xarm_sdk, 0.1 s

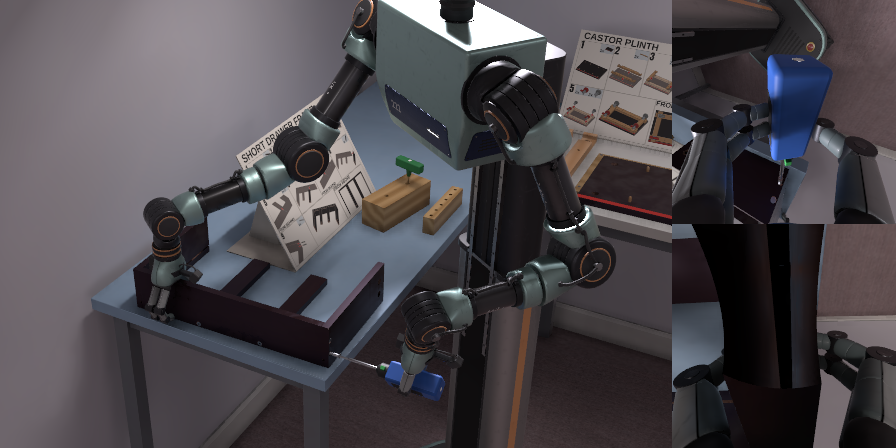R 552 -254 9, -1 0 -100, 80 60 0, 36, tips 0 -27 129, 12 26 131, -12 26 131. L 221 192 38, -16 -40 -90, 74 56 -38, 35, tips 0 31 147, 12 -21 143, -12 -21 143. Base. Camera 1035 1475 1270, -39 -77 -51, -89 45 0
right.set_servo_cartesian([552.2, -254.2, 8.6, -179.8, -0.2, 126.7])
right.set_gripper_position(240)
right.move_thumb(0.0, -26.9, 129.3)
right.move_index(11.5, 25.7, 130.7)
right.move_middle(-11.5, 25.7, 130.8)
left.set_servo_cartesian([221.1, 192.2, 37.7, -157.5, 11.7, 132.1])
left.set_gripper_position(237)
left.move_thumb(0.0, 31.3, 146.9)
left.move_index(11.5, -21.2, 142.7)
left.move_middle(-11.5, -20.7, 142.6)
base.move(0.0, 0.0, 0.0)

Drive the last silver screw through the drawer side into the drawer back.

right.set_servo_cartesian([542.6, -253.8, -11.3, -178.9, -0.8, 126.7])
right.move_thumb(0.0, -27.4, 129.5)
right.move_index(11.5, 26.4, 130.7)
right.move_middle(-11.5, 26.3, 130.7)
left.set_servo_cartesian([227.3, 186.7, 37.9, -158.4, 12.8, 131.9])
left.set_gripper_position(140)
left.move_thumb(0.0, -12.4, 126.7)
left.move_index(11.5, 9.4, 128.7)
left.move_middle(-11.5, 9.7, 128.3)
base.move(0.0, 0.1, 0.0)
